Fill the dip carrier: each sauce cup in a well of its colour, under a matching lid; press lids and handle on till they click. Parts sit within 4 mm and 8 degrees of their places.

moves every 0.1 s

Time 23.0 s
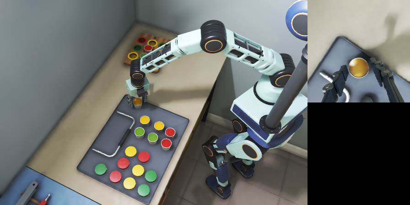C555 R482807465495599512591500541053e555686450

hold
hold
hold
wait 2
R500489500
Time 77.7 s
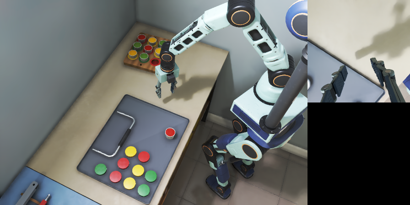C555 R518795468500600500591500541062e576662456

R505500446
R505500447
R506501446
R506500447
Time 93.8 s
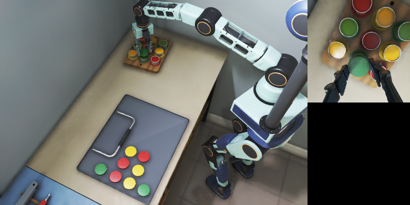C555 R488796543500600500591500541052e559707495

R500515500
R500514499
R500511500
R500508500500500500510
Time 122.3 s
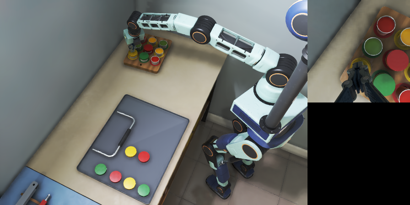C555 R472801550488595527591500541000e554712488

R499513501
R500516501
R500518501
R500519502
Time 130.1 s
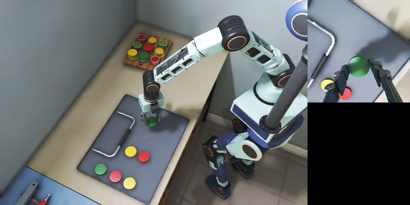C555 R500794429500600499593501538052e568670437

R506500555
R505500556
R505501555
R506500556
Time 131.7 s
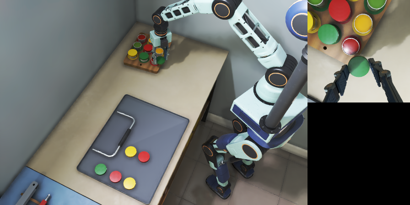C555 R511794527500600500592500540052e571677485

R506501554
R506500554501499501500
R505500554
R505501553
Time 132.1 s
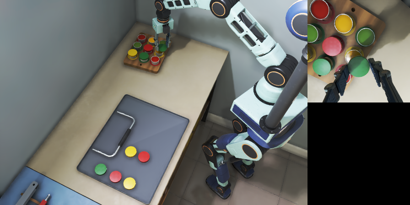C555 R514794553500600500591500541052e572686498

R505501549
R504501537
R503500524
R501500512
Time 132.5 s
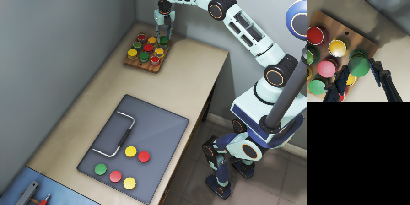C555 R516795568500600500591500541052e573697507

hold
hold
R500506500
R499513501
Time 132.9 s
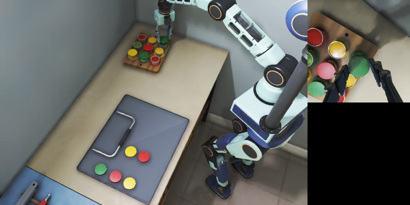C555 R516796568500600501591500541052e573697507

R499516501
R499513500
R500510500500500500500
R500509500499500500510
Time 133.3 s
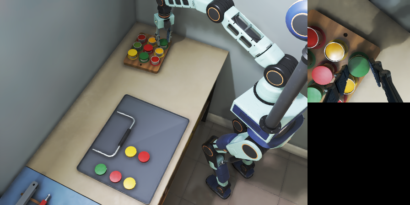C555 R516802568500600500591500541052e572701508

R500505500
R500502500500500500500
hold
R500500500
hold
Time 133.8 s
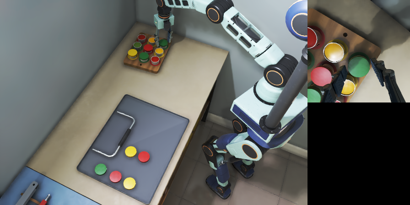C555 R516803568500600500591500541062e572702509

hold
R500495500
R500490500
R500491500
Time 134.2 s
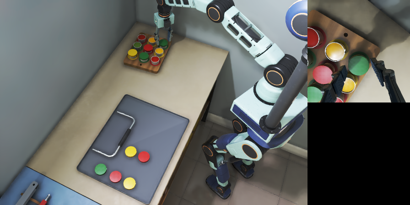C555 R516800568500600500591500541062e572701509

R500496500
hold
R500500500500500500460
R500500500500500500460
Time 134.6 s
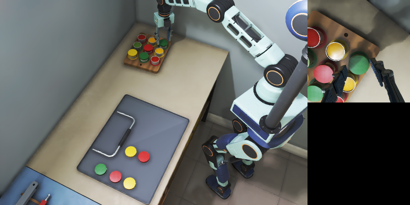C555 R516800569500600500591500541055e572701508

R500500500500500500460
R500500500500500500460
R500500500500500500464
hold
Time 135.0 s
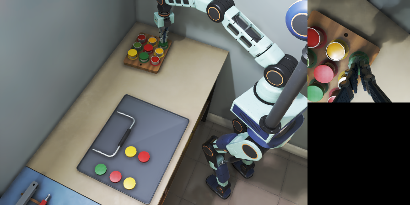C555 R516800569500600500591500541000e572701508

hold
hold
R500501500
R500506500
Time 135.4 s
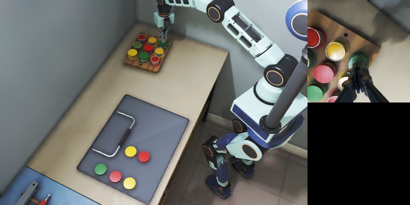C555 R516800569500600500591500541000e572701508

R500512500
R500514500
R500516500
R500518499
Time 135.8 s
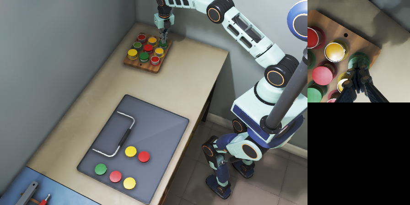C555 R516802569499600500591501541000e572702509

R500519499
R500519500
hold
hold
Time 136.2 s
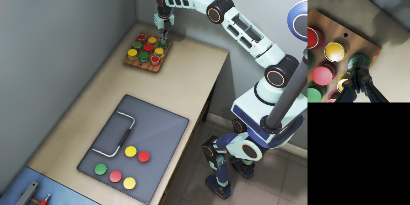C555 R516802569499600500591501541000e572703509

R500507500
R500496497500500499540
R497483484500500499540
R494473469500499500540
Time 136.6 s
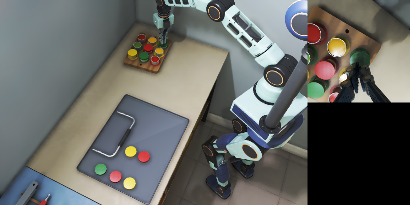C555 R515798564500600500591500541009e572698507

R492480457500497501540
R491494451500495501540
R490500447500493500529
R490500446500491500500
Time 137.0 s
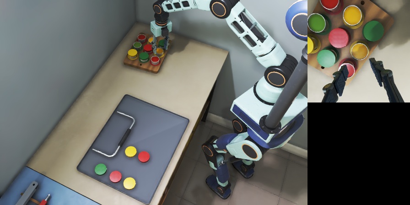C555 R511794542499600501587501549058e571684495

R490500447500489501500
R491500447500487502500
R491499447500486502500
R490499448500486501500
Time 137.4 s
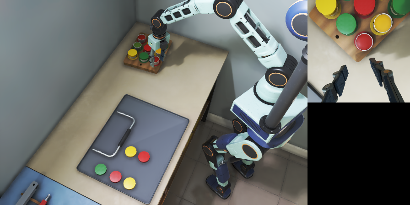C555 R506794519496600501576502565058e572676485

R490500447500486501500
R490501446500485501500
R491500448500485502500
R491500448500486502500
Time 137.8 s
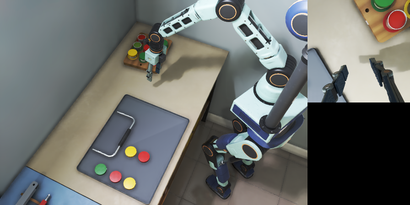C555 R502794496493600501560503580058e571671475

R491500448500486501500
R490500446500485501500
R490499447500485502500
R491500449501486502500
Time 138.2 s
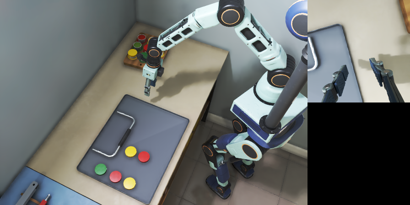C555 R497794473491600500540504591058e570669466

R490500447501486502500
R491501447500486501500
R491500447500485501500
R490500447500485502500
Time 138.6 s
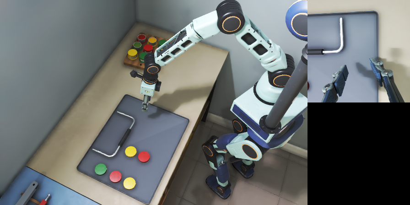C555 R493794450489599499519503598058e568669457

R490500447500485502500
R491500448500485502500
R491500447500485502500
R491500448500486502500
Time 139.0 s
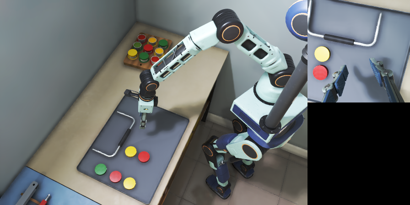C555 R488794427487599497496503600058e565672448

R490500447500486502500
R490501448500486502500
R491500448500486502500
R491500447500486502500
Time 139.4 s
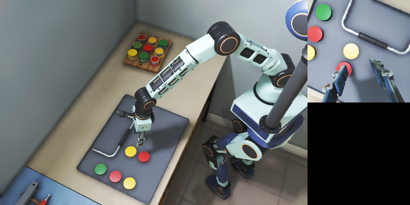C555 R484794403485599494475502597058e561677439

R490501447501488502500
R490503447500490502500
R491507448500493501500
R491510450500495501500
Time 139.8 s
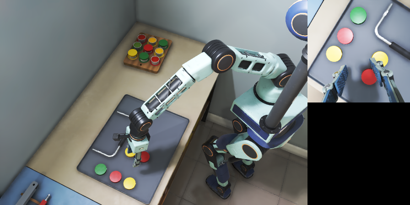C555 R480796383485599494463500593058e557687427

R491513450500496501500
R492513455
R494511466
R496508478
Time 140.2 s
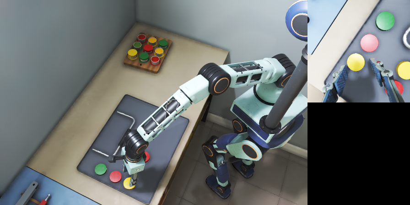C555 R476801363485599494459500591058e555702415

R498504489
hold
hold
hold
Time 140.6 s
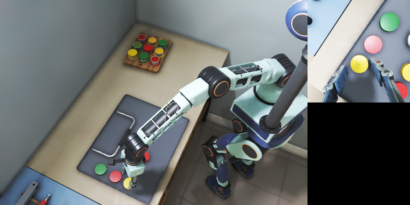C555 R475802361484599493459500591058e555705413

R500506500
R500513500
R500518500
R499518500
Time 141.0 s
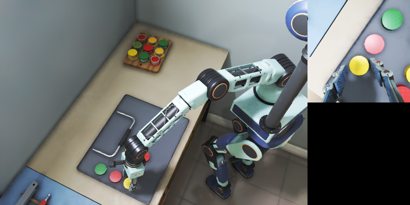C555 R475808361485599493459500591058e554708412

R500515500
R500511500
R500505500
hold
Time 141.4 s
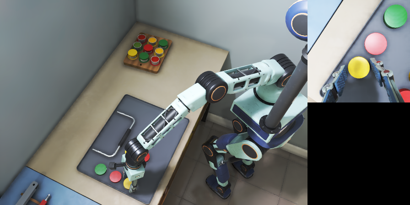C555 R475812361484599493459500591058e553710412

hold
R500500500500500500491
hold
hold
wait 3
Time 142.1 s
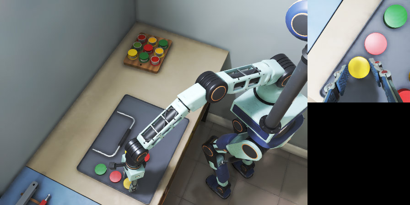C555 R475812361484599493459500591052e553710412

R500489500
R500477502
R501466510
R502463520
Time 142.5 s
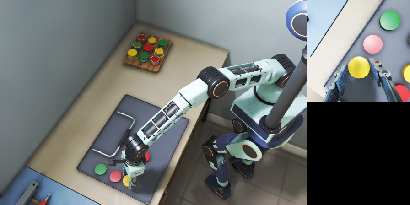C555 R475805362484598493459500591052e554704414

R503469534500502500500
R505481545500504499500
R505492551500505499500
R504497553500507499500
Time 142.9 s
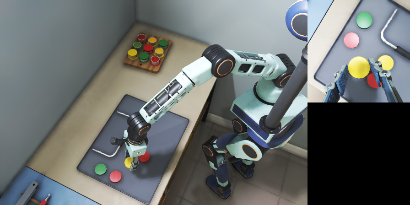C555 R478794381484598493464500593052e557688426

R505500551500509500500
R505501551501511500500
R506500552501513499500
R505500551500513499500
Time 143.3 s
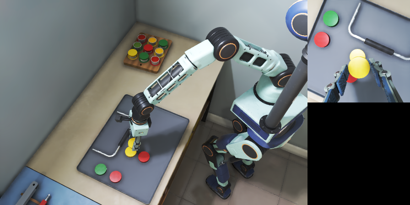C555 R480794404483598496480500598052e560679436

R505501551500513500500
R505501552501514500500
R505500552501514499500
R505500552500514499500
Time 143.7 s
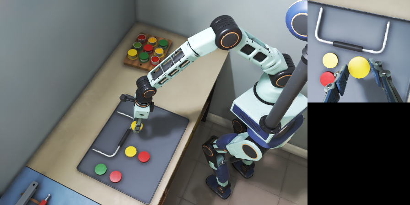C555 R483794427483598500501500600052e563674444

R505500551500514500500
R505500551501514500500
R505501552501514500500
R505501552500514500500
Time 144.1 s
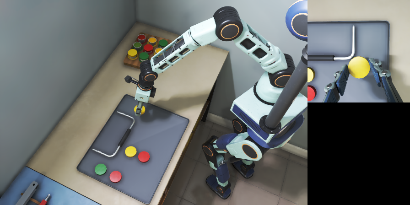C555 R486794449483598504522500598052e566671452

R505500553500515500500
R505500552501514500500
R505500552501514500500
R505501551500514500500
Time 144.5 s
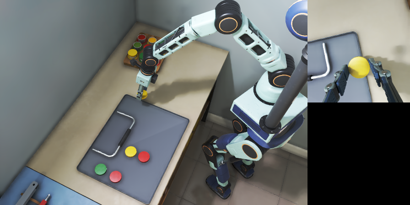C555 R488794472484598508543500590052e567671460

R506501552500514500500
R505501552500514500500
R505500552501514500500
R505500551501514500500
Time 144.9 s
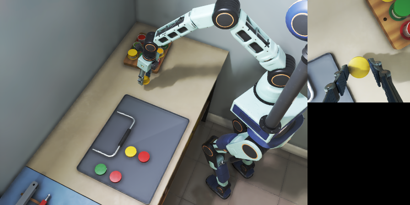C555 R491795495486599510561500579052e567673468

R505500551500514500500
R505500553500514500500
R505501552501514500500
R505501550501514500500
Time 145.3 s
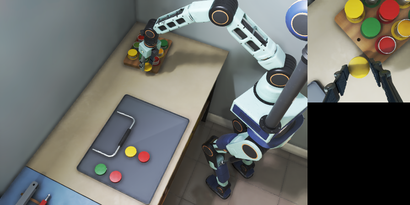C555 R493795518489599513577500564052e566677477

R505500552501513500500
R506500552500512501500
R506501552500511501500
R505501552501509500500
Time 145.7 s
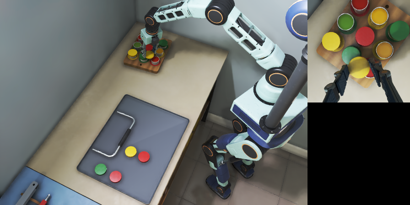C555 R496795541492599515588500548052e565685487

R505501551501507500500
R505500551500505501500
R505500550500503501500
R505501546
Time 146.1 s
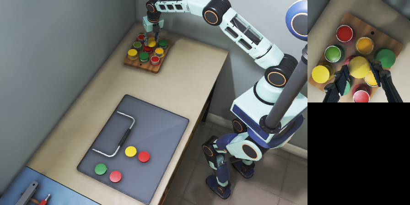C555 R499795563493599515591500541052e566696499

R504501536
R502500523501500500500
R501500511
R500500503
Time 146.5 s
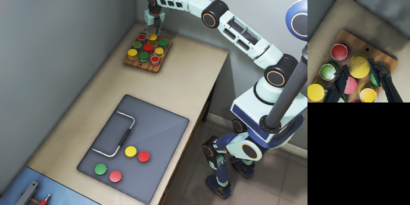C555 R500795574493599516591500541052e567705505

hold
hold
R499509500
R500517500
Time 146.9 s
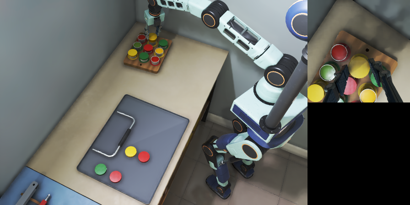C555 R500796574493598516591500541052e567706505

R500518500
R500512500500500500510
R500507500
hold
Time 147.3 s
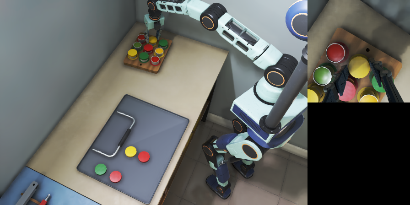C555 R500803574493599516591500541059e566709506

hold
R500500500
hold
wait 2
R500495500
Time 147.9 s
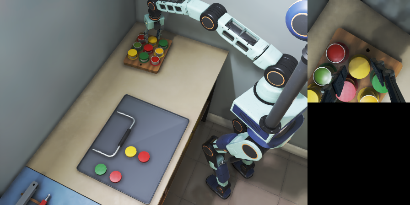C555 R500802575493598516591500541062e566709506

R500491501
R498492503
R497496506
hold
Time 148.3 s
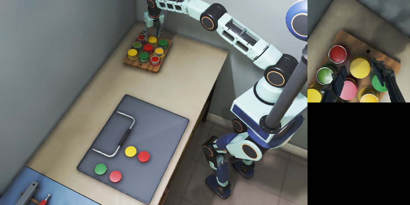C555 R499799576493599516591500541062e566711506

R499500502
hold
R500500500500500500460
R500500500500500500460
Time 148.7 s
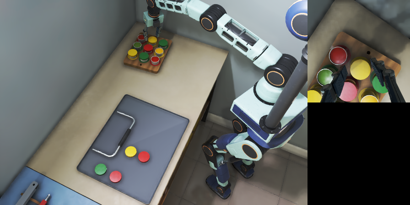C555 R499800576493599516591500541062e566712506

R500500500500500500460
R500500500500500500460
R500500500500500500460
R500500500500500500470
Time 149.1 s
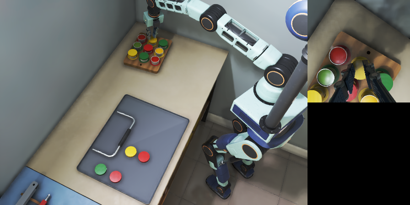C555 R499799576493599516591500541022e566712506

hold
hold
hold
hold
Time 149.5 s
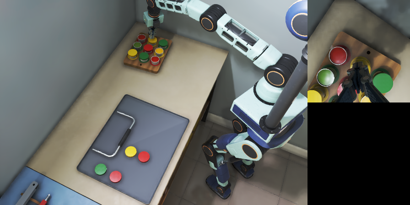C555 R499800576493599516591500541000e566712506

R500503500
R500509500
R500513501
R499514501
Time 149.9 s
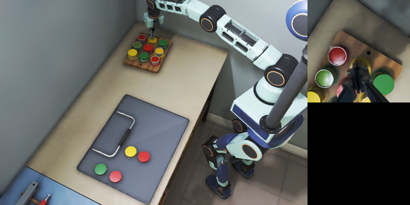C555 R499801576493598516591500541000e566713507

R500518501
R500519501
R500519501
hold
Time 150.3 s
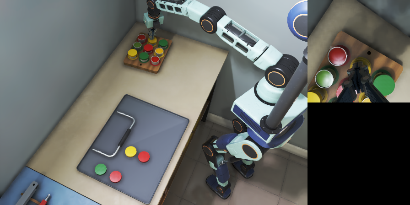C555 R499802576493598516591500541000e566715507

hold
R500508501
R500497499500500500540
R496484487500500500540
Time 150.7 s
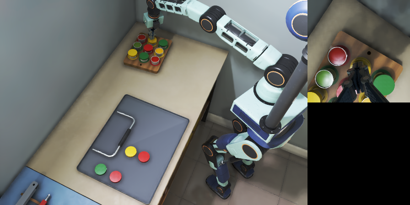C555 R499801576493599516591500541000e566713507

R492474472500499500540
R488481459501497501540
R487493452500496501533
R487499448500493501500
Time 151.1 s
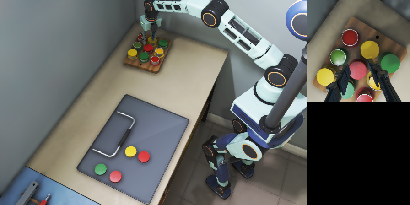C555 R495794563491598516590501544047e564697497

R487500450501491501500
R487500449500489501500
R486500449500488502500
R486500450500487502500
